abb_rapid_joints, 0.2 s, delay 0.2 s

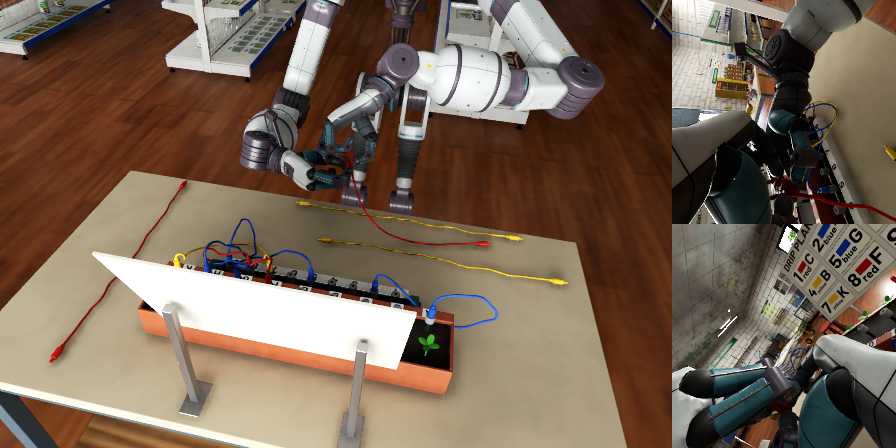R joints 31 13 -7 90 96 -63 21, 696 -26 230, -27 96 1, 96 27 0, 0, tips 23 45 132, 27 71 134, 9 56 79. L joints 76 34 -74 114 30 -61 -7, 708 -35 249, 69 19 -70, -27 96 1, 12, tips 24 -35 133, 26 -81 135, 9 -53 90. Torso joints 552. Base. Camera 1589 101 861, -74 -13 -66, -21 98 4
T_ROB_R: MoveAbsJ [31.3,12.8,-6.9,89.6,95.7,-63.0,21.0], vmax, fine, tool0;
T_ROB_R: g_MoveTo 0.0;
T_ROB_R: Set_thumb [23.4,45.0,132.0];
T_ROB_R: Set_index [27.2,70.6,134.3];
T_ROB_R: Set_middle [8.9,55.6,79.0];
T_ROB_L: MoveAbsJ [75.9,34.3,-74.1,114.4,30.1,-60.9,-6.9], vmax, fine, tool0;
T_ROB_L: g_MoveTo 11.8;
T_ROB_L: Set_thumb [23.9,-35.1,132.9];
T_ROB_L: Set_index [26.0,-81.2,135.1];
T_ROB_L: Set_middle [8.8,-53.4,90.2];
Set_torso [552.2];
Set_base [0.0,0.0,0.0];

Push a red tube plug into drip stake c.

T_ROB_R: MoveAbsJ [31.4,12.9,-7.0,89.9,95.5,-62.9,21.2], vmax, fine, tool0;
T_ROB_R: g_MoveTo 0.5;
T_ROB_R: Set_thumb [26.8,56.0,127.2];
T_ROB_R: Set_index [29.2,58.6,127.4];
T_ROB_R: Set_middle [9.0,54.8,79.6];
T_ROB_L: MoveAbsJ [75.7,34.2,-74.3,114.2,29.7,-60.7,-6.8], vmax, fine, tool0;
T_ROB_L: g_MoveTo 12.1;
T_ROB_L: Set_thumb [23.9,-35.7,132.6];
T_ROB_L: Set_index [26.2,-81.9,135.4];
T_ROB_L: Set_middle [8.1,-55.6,95.5];
Set_base [0.0,-0.1,0.0];
